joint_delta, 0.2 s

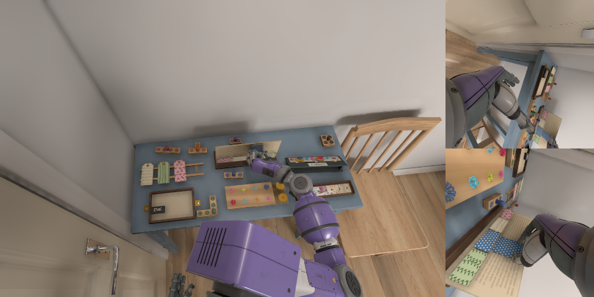R joints -31 -1 69 111 118 -35 -153, 99 -600 124, 38 -87 -32, 92 40 1, 17, tips 15 24 124, 16 68 125, 6 46 62, -10 43 55. L joints 12 35 -61 122 11 -18 137, 211 -111 64, 1 -99 14, -58 11 81, 96, tips 15 12 123, 21 -106 124, 4 -106 125, -13 -107 122. Torso joints 463. Base. Camera 89 -126 979, 14 -46 -88, -96 -29 0

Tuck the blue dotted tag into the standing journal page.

R499506495493497501508485t500508498i501492498m500500500r500500500 B500500500
